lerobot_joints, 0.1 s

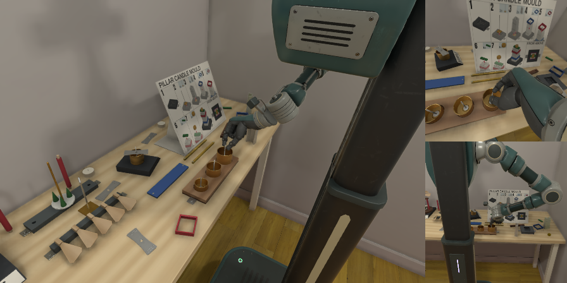R joints -8 61 -71 124 -42 -61 143, 258 -147 80, 26 42 -87, 86 -52 0, 1, tips 15 35 125, 16 59 126, 6 44 70, -10 41 62, -22 40 56. Torso joints 785. Base. Camera 0 478 530, 38 -75 -55, -87 -48 5
{"j1.pos": -7.7, "j2.pos": 60.7, "j3.pos": -70.8, "j4.pos": 124.1, "j5.pos": -42.1, "j6.pos": -61.4, "j7.pos": 142.5, "grip.pos": 1, "thumb_x.pos": 15.1, "thumb_y.pos": 35.2, "thumb_z.pos": 124.9, "index_x.pos": 16.0, "index_y.pos": 58.8, "index_z.pos": 125.7, "middle_x.pos": 6.3, "middle_y.pos": 43.5, "middle_z.pos": 69.5, "ring_x.pos": -10.3, "ring_y.pos": 40.9, "ring_z.pos": 62.2, "little_x.pos": -21.9, "little_y.pos": 40.4, "little_z.pos": 56.0, "t1.pos": 784.6, "forward.pos": 0.0, "left.pos": 0.0, "turn_left.pos": 0.0}

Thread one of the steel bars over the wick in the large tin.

{"j1.pos": -7.7, "j2.pos": 60.7, "j3.pos": -70.8, "j4.pos": 124.1, "j5.pos": -42.1, "j6.pos": -61.4, "j7.pos": 142.5, "grip.pos": 5, "thumb_x.pos": 15.1, "thumb_y.pos": 32.4, "thumb_z.pos": 124.9, "index_x.pos": 15.4, "index_y.pos": 61.1, "index_z.pos": 125.8, "middle_x.pos": 6.3, "middle_y.pos": 43.0, "middle_z.pos": 71.6, "ring_x.pos": -10.3, "ring_y.pos": 40.9, "ring_z.pos": 64.1, "little_x.pos": -21.3, "little_y.pos": 39.9, "little_z.pos": 58.1, "t1.pos": 784.6, "forward.pos": 0.0, "left.pos": 0.0, "turn_left.pos": 0.0}
